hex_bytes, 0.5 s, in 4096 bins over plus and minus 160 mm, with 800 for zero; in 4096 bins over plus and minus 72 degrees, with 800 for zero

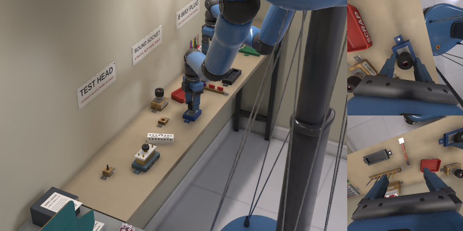R 173 1120 2187, 0 100 0, -57 0 -82, 94. L 84 1261 1964, 0 100 0, 47 0 -88, 49. Base. Camera 1321, 0 56 83, 100 0 0

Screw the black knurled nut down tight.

8008008008008008000007FF7FE80A7FD800796B32800800800
